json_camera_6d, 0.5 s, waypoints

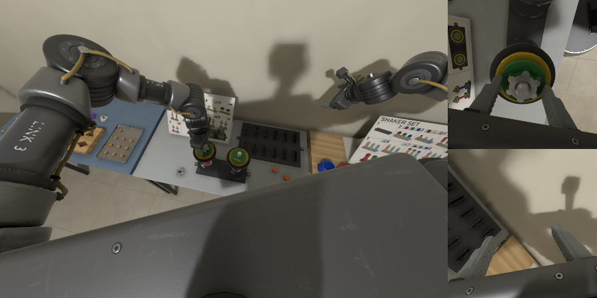R 461 -224 634, 9 -23 97, 55 -80 -24, 84. L -95 -10 700, 0 47 88, -31 84 -45, 61. Base. Head -14 62. Camera 859, 0 -47 -88
{"right": {"position": [0.461, -0.224, 0.634], "rotation": [-0.830, -0.555, -0.056, 0.551, -0.800, -0.239], "gripper": 0.084}, "left": {"position": [-0.095, -0.010, 0.700], "rotation": [0.950, 0.276, -0.146, -0.312, 0.839, -0.447], "gripper": 0.061}, "base": [0.000, 0.000, 0.000], "head": [-0.241, 1.080]}

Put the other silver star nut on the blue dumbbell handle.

{"right": {"position": [0.461, -0.224, 0.634], "rotation": [-0.830, -0.555, -0.056, 0.551, -0.799, -0.239], "gripper": 0.084}, "left": {"position": [-0.177, 0.000, 0.699], "rotation": [0.999, 0.030, -0.015, -0.033, 0.880, -0.474], "gripper": 0.061}, "base": [0.000, 0.000, 0.000], "head": [-0.240, 1.080]}
